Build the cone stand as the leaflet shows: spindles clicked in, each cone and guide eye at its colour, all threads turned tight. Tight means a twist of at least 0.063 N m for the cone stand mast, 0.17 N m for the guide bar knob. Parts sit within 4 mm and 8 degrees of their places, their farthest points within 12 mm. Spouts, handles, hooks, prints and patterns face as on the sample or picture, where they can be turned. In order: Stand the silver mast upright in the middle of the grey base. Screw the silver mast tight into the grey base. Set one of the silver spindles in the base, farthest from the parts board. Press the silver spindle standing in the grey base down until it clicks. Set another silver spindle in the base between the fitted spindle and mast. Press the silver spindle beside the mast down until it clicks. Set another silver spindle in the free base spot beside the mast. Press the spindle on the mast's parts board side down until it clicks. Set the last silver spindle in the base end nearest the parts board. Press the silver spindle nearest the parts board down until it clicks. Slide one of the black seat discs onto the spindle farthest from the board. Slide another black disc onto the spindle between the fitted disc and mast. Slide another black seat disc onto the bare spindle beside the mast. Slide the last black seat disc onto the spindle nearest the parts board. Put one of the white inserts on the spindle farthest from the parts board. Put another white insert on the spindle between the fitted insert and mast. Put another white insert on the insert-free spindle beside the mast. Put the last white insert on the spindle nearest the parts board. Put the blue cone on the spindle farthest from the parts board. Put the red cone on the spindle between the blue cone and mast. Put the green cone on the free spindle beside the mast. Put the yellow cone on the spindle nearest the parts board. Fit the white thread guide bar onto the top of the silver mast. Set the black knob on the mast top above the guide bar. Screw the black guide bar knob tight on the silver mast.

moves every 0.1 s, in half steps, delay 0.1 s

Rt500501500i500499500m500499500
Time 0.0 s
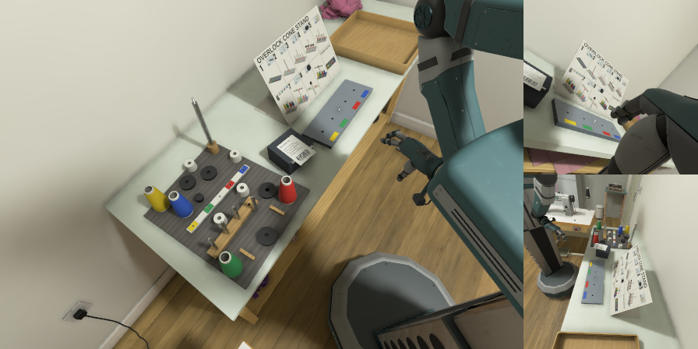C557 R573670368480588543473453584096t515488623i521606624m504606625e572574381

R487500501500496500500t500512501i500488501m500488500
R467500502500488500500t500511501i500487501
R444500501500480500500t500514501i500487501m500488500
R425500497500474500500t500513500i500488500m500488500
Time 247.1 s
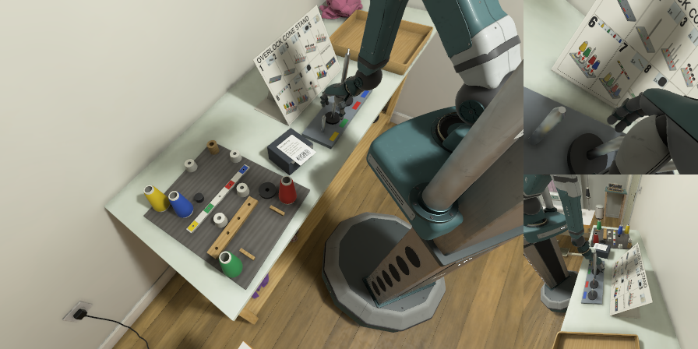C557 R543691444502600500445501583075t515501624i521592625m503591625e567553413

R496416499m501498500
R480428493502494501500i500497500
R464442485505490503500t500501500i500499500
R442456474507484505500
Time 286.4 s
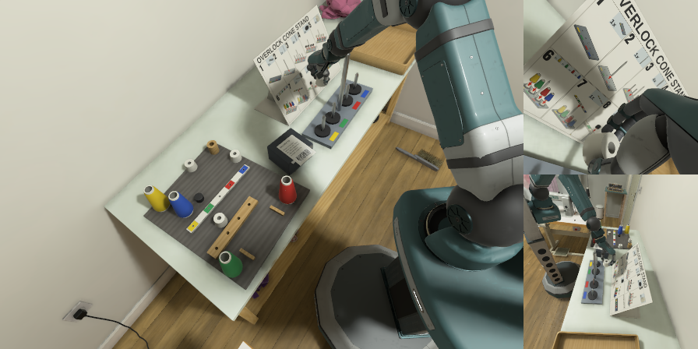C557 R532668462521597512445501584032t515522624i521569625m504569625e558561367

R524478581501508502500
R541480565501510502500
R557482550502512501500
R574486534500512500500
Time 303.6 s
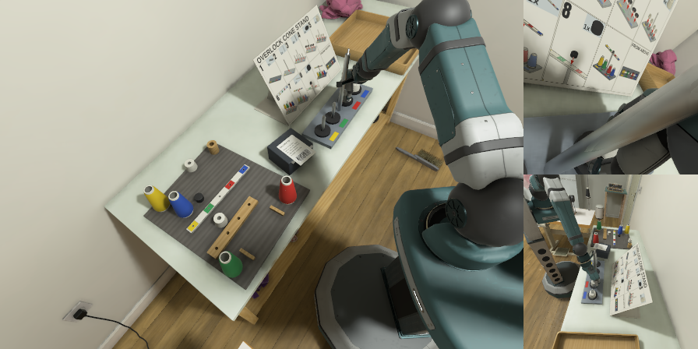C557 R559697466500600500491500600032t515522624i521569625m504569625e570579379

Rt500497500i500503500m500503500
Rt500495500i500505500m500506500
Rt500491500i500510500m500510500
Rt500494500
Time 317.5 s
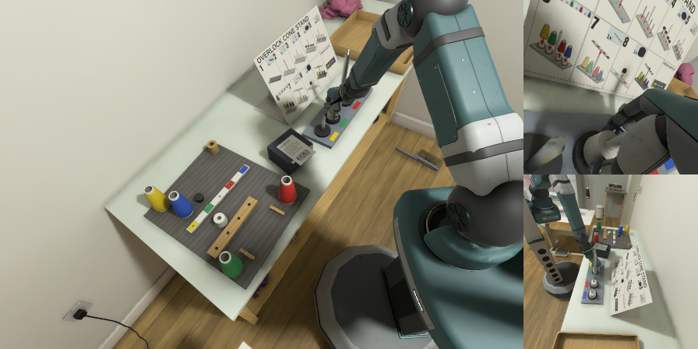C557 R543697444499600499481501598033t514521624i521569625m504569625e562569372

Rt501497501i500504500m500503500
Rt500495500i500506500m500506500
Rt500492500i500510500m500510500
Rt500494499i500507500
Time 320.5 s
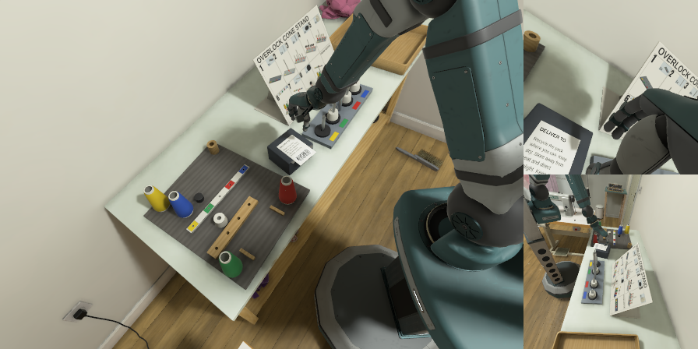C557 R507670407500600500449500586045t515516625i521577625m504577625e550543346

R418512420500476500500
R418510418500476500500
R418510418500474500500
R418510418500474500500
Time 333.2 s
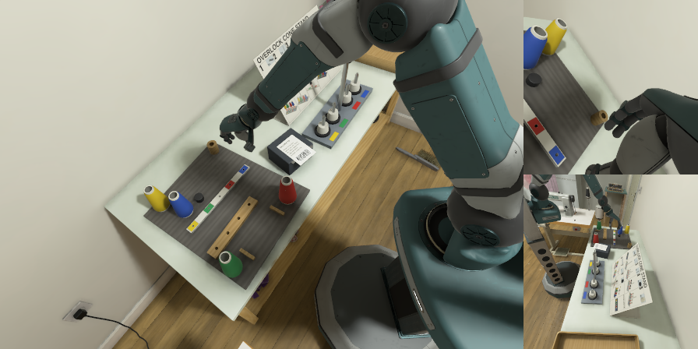C557 R460662384505599514410499543050t515515624i521580625m504580626e532545332

R407496438504474499500
R407496438504476499500
R407496438504476499500
R406498440504476499500
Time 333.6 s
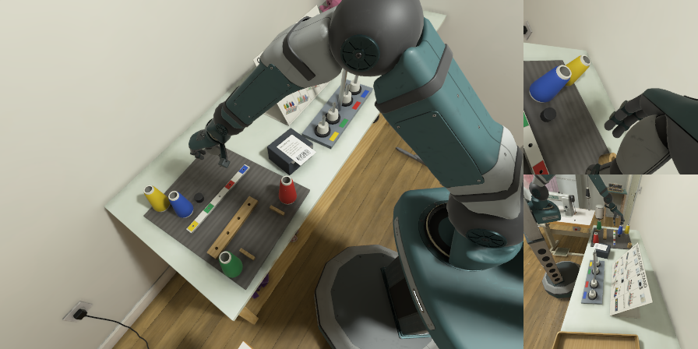C557 R440661371504598518403499525050t515515624i521580625m504580626e524549328

R406504440504478499500
R412516441504480499500
R419526445504482499500
R437538456504486501500
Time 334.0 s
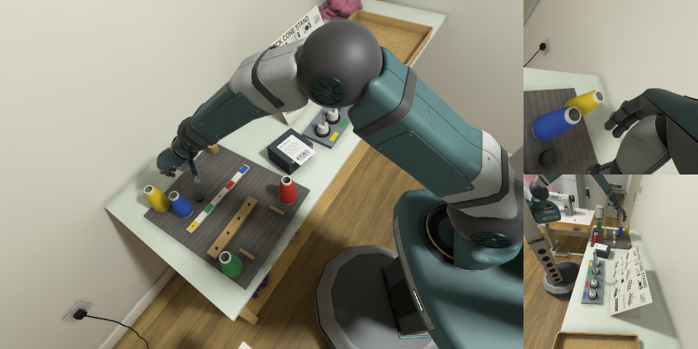C557 R420662359502598522400500508050t515515624i521580625m504580626e514557323

R454546469504490501500
R474546481502494501500
R488540491
R495522497
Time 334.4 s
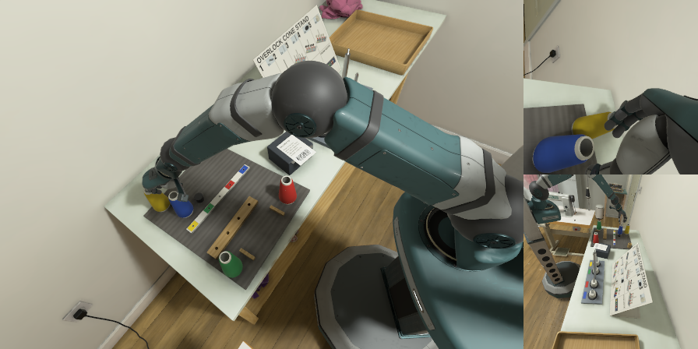C557 R410671352501597524400501500050t515515624i521580625m504580626e506567322

R499508498
R501500498
hold
R500500500
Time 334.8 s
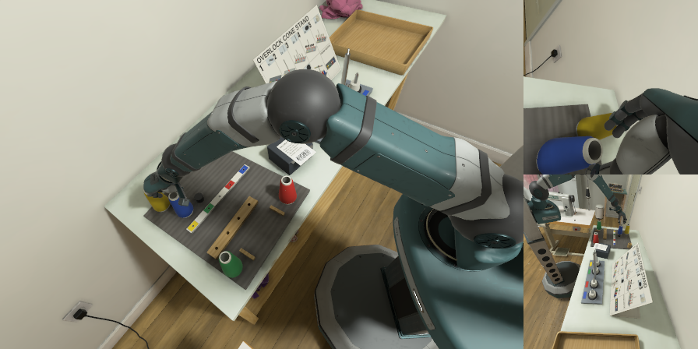C557 R409675352500597524400501500050t515515624i521580625m504580626e505570322

R502510501
R504522499
R502532499
R500536500
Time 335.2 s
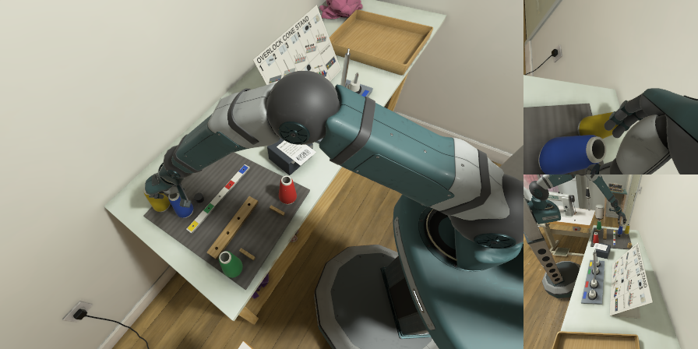C557 R409677352500597524400500500050t515515624i521580625m504580626e504570322

R500532500
R500524500
hold
R500502500
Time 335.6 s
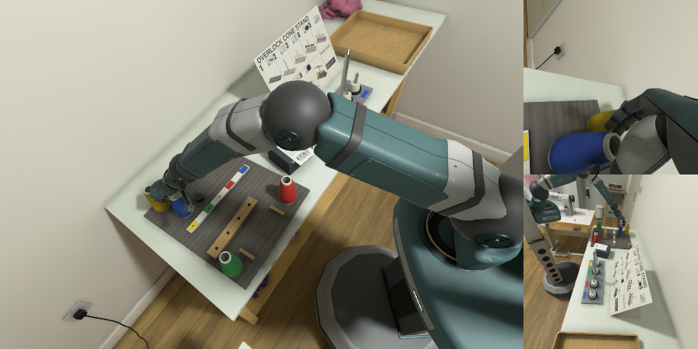C557 R410684352500597524400501500050t515515624i521580625m504580626e502575323

Rt500505500i500495500m500495500
hold
Ri500495500m500495500
Rt500504500i500495500m500494500
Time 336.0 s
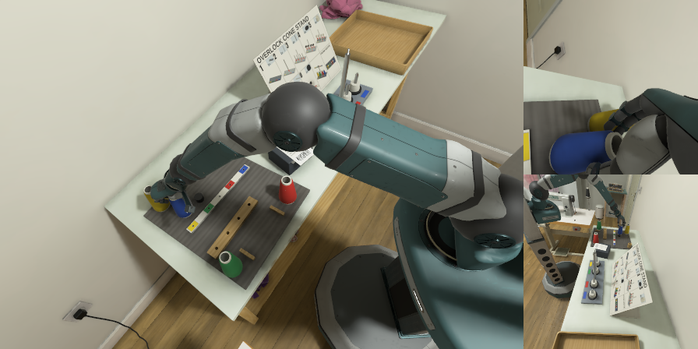C557 R410684352500597524400501500043t515518624i521576625m504576626e502575323

Rt500504500i500495500m500494500
Ri500495500m500494500
Rt500501500i500499500m500499500
Rt500505499i500498499m500499499
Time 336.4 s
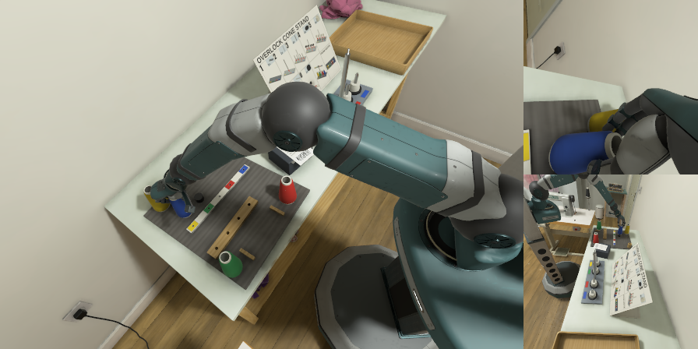C557 R410684352500597524400500500037t515519625i521572626m504571626e502575323

Rt500506499i500497499
Rt500507499i500496499m500497499
hold
Rt501506499
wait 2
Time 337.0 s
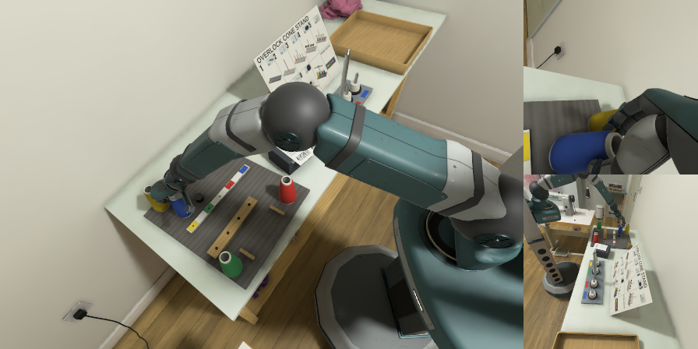C557 R410684352500597524400501500035t515521624i522572625m504571625e502575323

R502478501
R503456505
R508432517502502501500
R513420528500504500500
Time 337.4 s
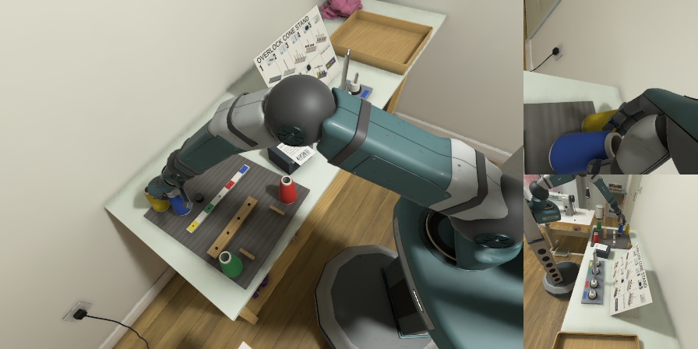C557 R410678353500597524400500500035t516521624i522572625m504571625e504572322

R521414545500508500500
R530418560500512500500
R539428570500514500500
R543436578500514500500
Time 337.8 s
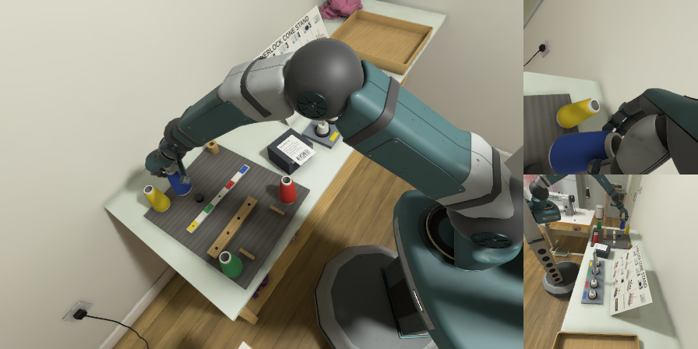C557 R415660363501597524400500507035t516521624i522572625m504571625e511561324

R548444585500516500500
R551452588501516498500
R555460589501516498500
R557464590500518500500
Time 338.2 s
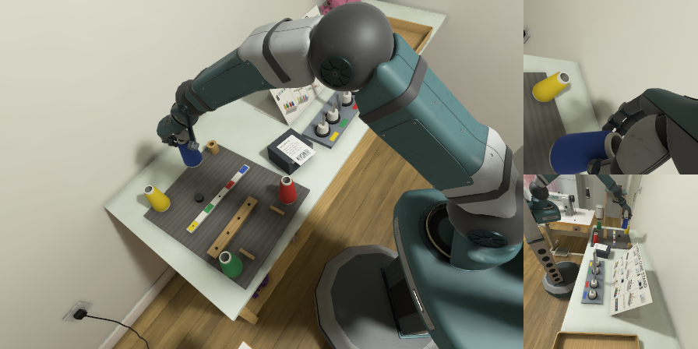C557 R424650378504597524401500517035t516521624i522572625m504571625e519554329

R561470589500518500500
R563474589500518500500
R567478588500518500500
R570480587500518500500
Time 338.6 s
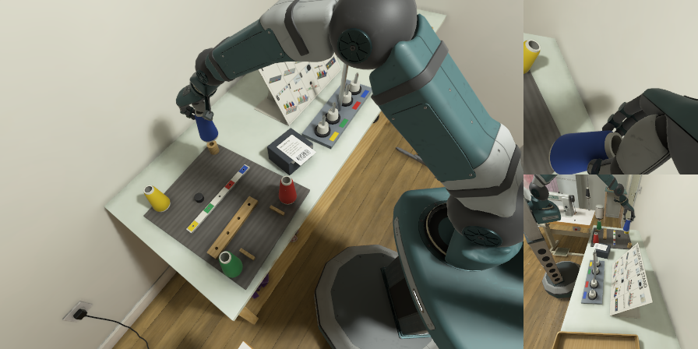C557 R439642400508597523405500532035t516521624i522572625m504571625e526551335

R572482586501518498500
R575484584500518500500
R575486582500518500500
R578488579500518500500
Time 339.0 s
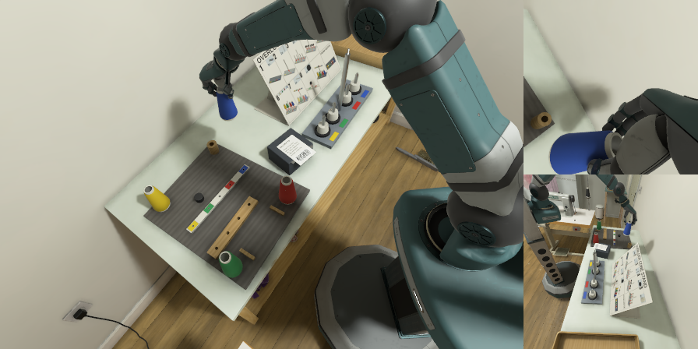C557 R454639417511597521410500544035t516521624i522572625m504571625e533549340

R581490577500518500500t499506499
R583490576500518500500
R586490575500518500500
R589492571500518500500
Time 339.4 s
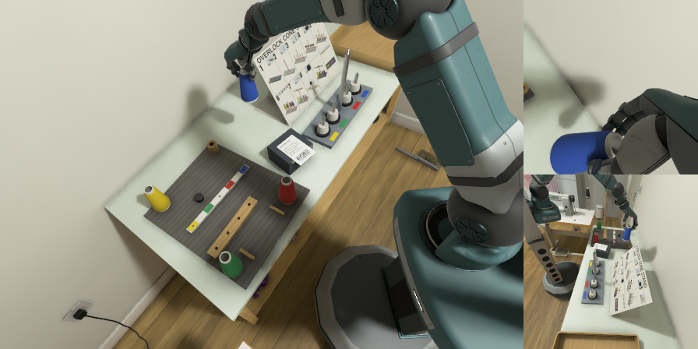C557 R471637434514597520418500557035t515521624i522572625m504571626e539549346

R592496568501518498500
R592498566501518498500
R593498564502518501500
R594498560502518501500
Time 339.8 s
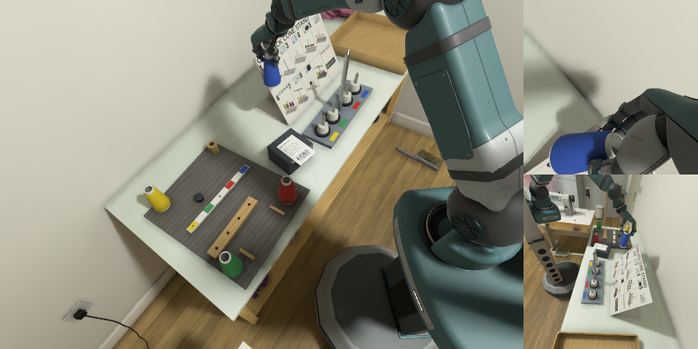C557 R488636446516597517425501566035t515521624i522572625m504571626e546549351

R597500557500518500500
R599502555500518500500
R600502554500518500500
R601504550501518498500
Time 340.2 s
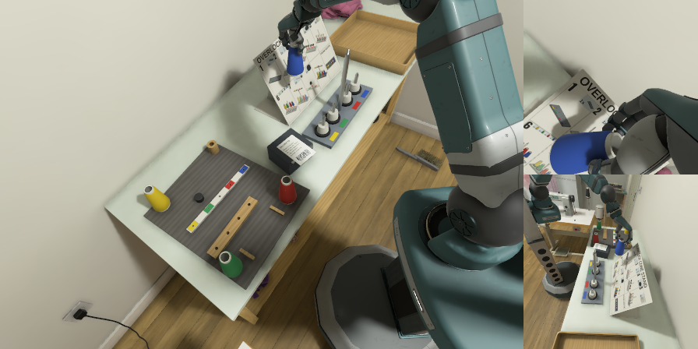C557 R511636460519597515436500577035t515521624i522572625m504571626e553551356

R602506546501516498500
R604508544500518500500
R605510542500518500500
R605512540500518500500
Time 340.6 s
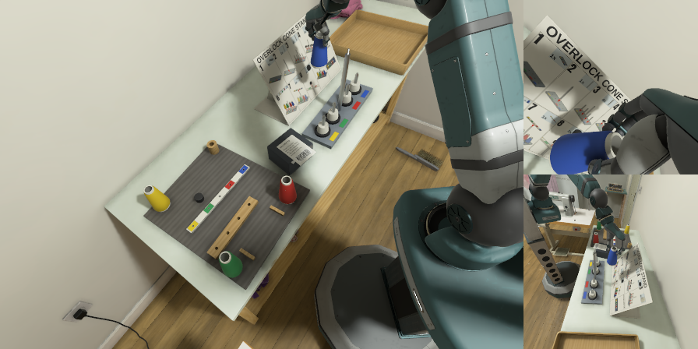C557 R533638470521597512447501585035t515521624i522572625m504571626e560553361

R604516538502516501500
R603524534502516499500
R599534531500516500500
R592546527500514500500
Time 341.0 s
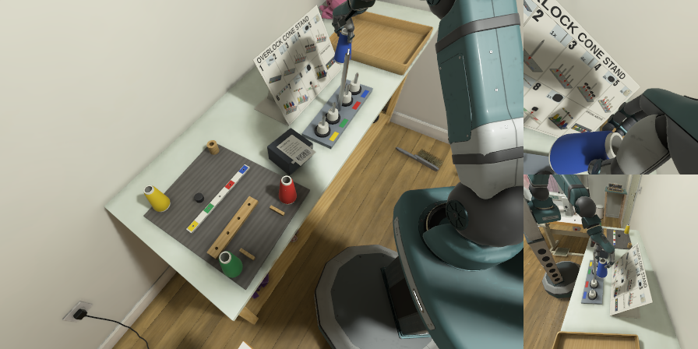C557 R555642478522597510458500591035t515521624i522572625m504571626e568557366

R573554520501510498500
R553558512500508500500
R529552506
R514542502
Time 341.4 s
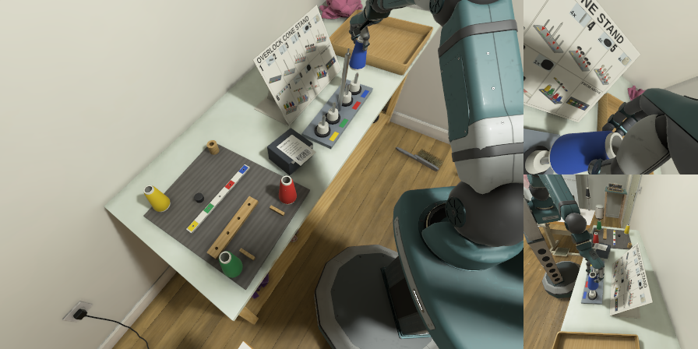C557 R569654482523597507465501594035t515521624i522572625m504571626e573564371

R504524499t501506499
hold
R500498500502500501500
hold
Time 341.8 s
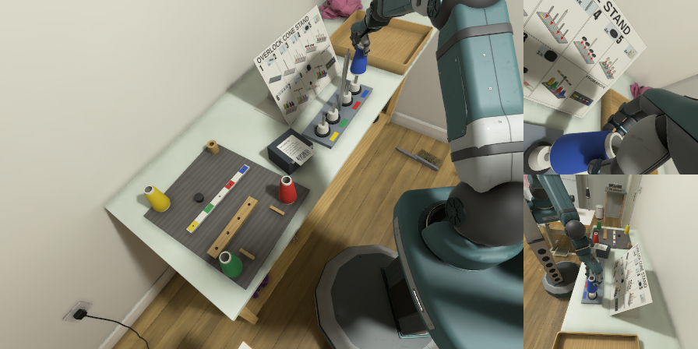C557 R570659482523597508466501594035t515521624i522572625m504571626e574567373

R500498500500500500500
hold
R501506498498498499500
R499512498
R499516498
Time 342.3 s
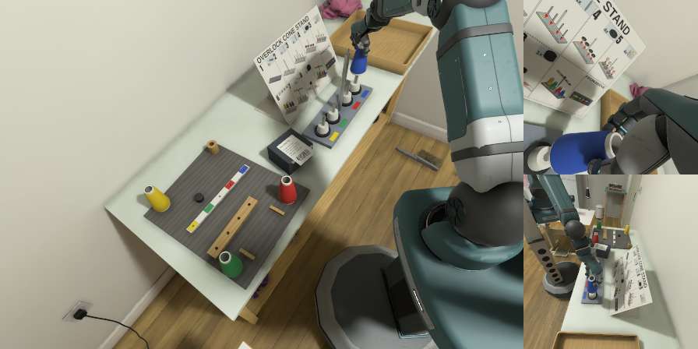C557 R570659482523597508465501594035t515521624i522572625m504571626e574567373

R499518498
R500526500
R500536500
R500542500
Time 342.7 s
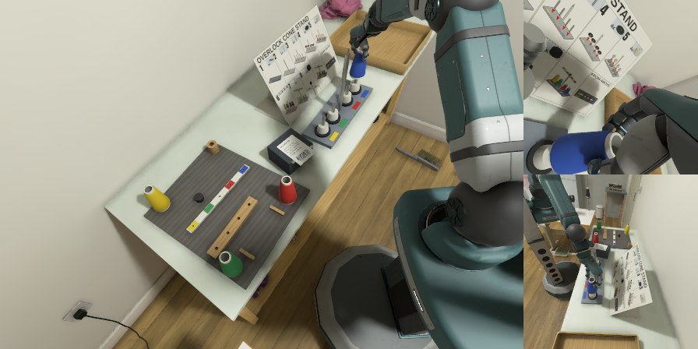C557 R569664481523597507465501594035t515521624i522572625m504571626e574569374

R501546498
R500546500500500500500
R500544500
R500536500
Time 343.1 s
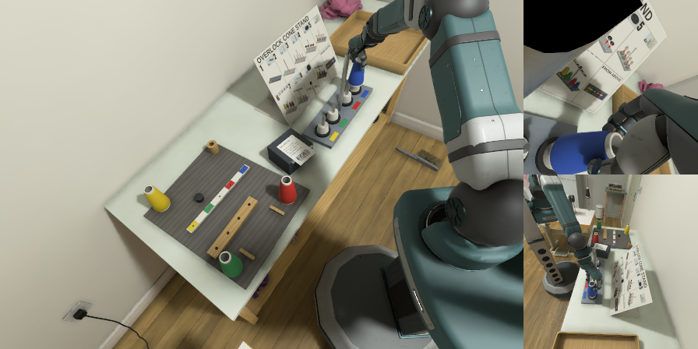C557 R570674481523597507465501594035t515521624i522572625m504571626e574575377

R500528500t500504500i499497500
R500514500t500501500i500499500m500499500
Rt500499500i500501500m500501500
Rt500497500i500504500m500504500
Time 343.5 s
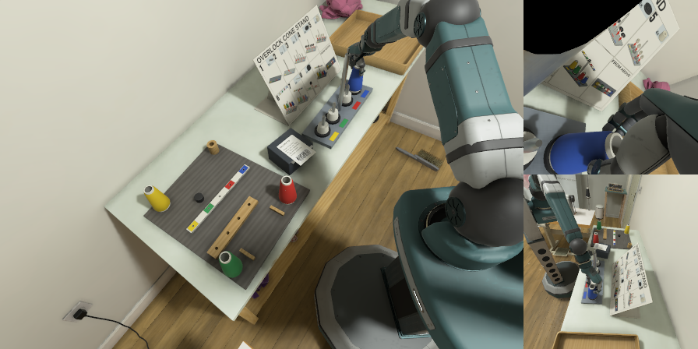C557 R570680482523597507465501594036t515520625i521572625m504570625e574579379

Rt500495500i500506500m500506500
Rt500495500i500506500m500508500
Rt500497500i500503500m500505500
Rt500499500
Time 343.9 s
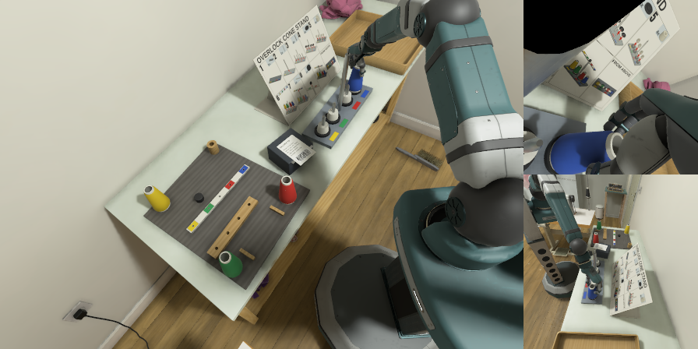C557 R570680481523597507465501594046t515516625i521577625m504576626e574579379

hold
hold
R500480500
R501456498i500501500
R499434496
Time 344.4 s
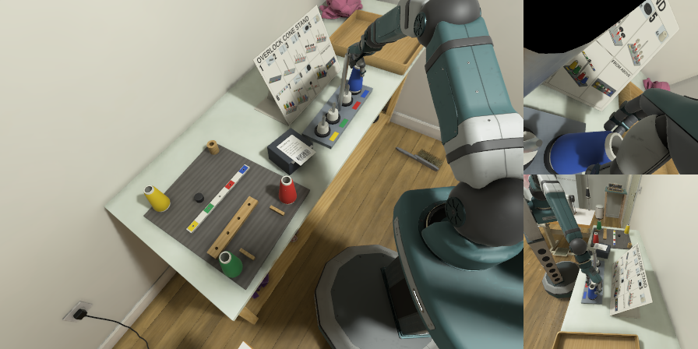C557 R570678482523597507465501594049t515514625i521578625m504579626e574578378

R497416495
R492404490
R487400480
R480404466498498501500
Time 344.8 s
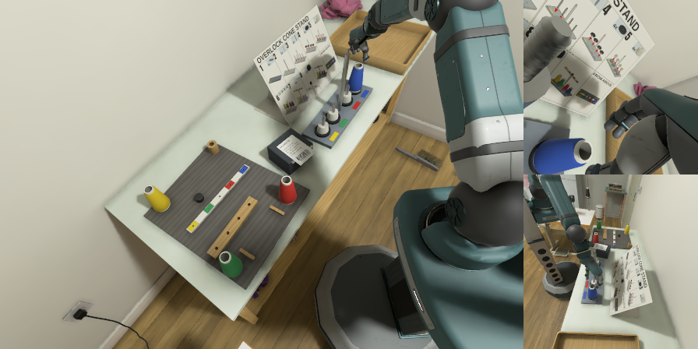C557 R569661480523597508465501594049t515514625i521579625m504579626e574567373

R473408453
R465416443499498504500
R462426434499498504500
R456440426498498506500
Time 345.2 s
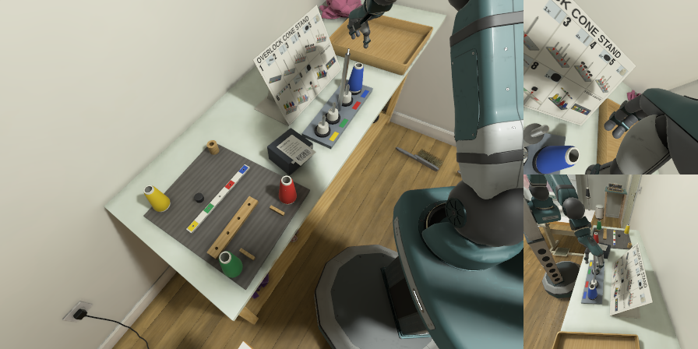C557 R563641471521597508464501593049t515514625i521579625m504579626e572552361

R451452421497498505500
R448464416497496505500
R445474411497494505500
R444484408497494505500
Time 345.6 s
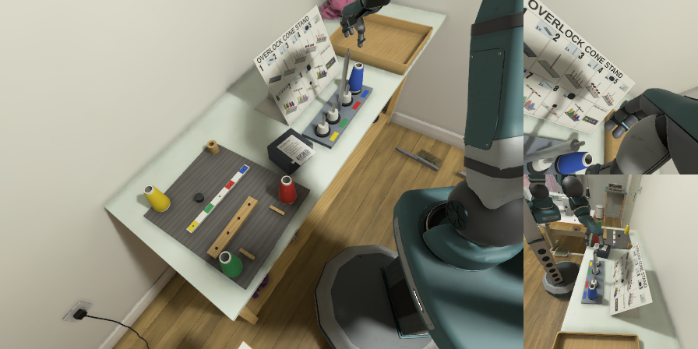C557 R553630454518598507461500592049t515514625i521579625m504579626e570539346

R441494410497494505500
R441504410497492505500
R442510408497492505500
R442514408497490505500
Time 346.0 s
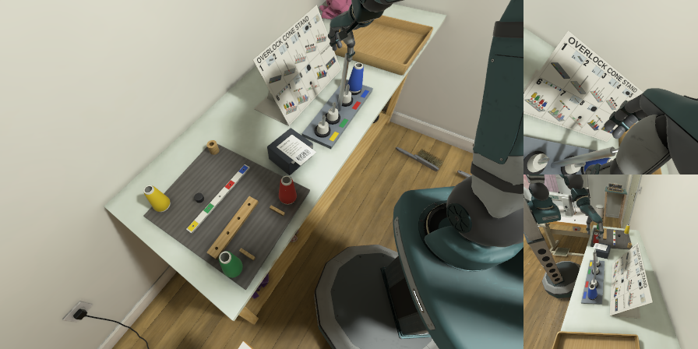C557 R541628434514599507457500590049t515514625i521579625m504579626e568531332

R441518410497490505500
R441524410497490505500
R443528410497488505500
R443532412497486505500
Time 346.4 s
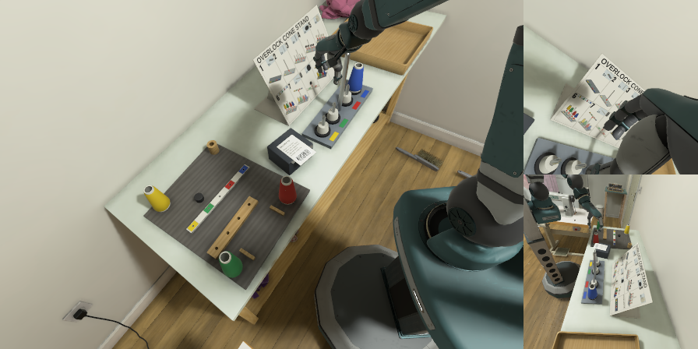C557 R529632414509599506450499587049t515514625i521579625m504579626e568528322

R443534412497486505500
R443536412495486505500
R445538413495484505500
R445542413497484503500
